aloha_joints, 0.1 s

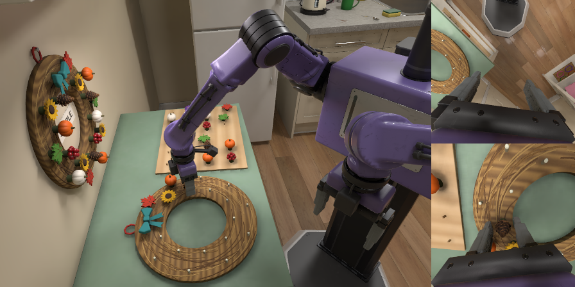R joints 131 -6 -28 110 56 -41 -22, 442 -392 49, 0 -1 -100, 38 93 -1, 46. L joints 134 30 68 116 98 92 -133, 383 55 253, 0 0 -100, 0 100 0, 94. Torso joints 730. Base. Camera 769 146 738, -49 -59 -64, -74 67 -5
[2.332, 0.517, 1.179, 2.018, 1.702, 1.604, -2.320, 1.00, 2.293, -0.110, -0.492, 1.915, 0.970, -0.718, -0.379, 0.49, 0.730, 0.000, 0.000, 0.000]

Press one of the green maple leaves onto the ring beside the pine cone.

[2.332, 0.517, 1.179, 2.018, 1.702, 1.604, -2.320, 1.00, 2.293, -0.110, -0.492, 1.915, 0.970, -0.719, -0.378, 0.49, 0.730, 0.000, 0.000, 0.000]
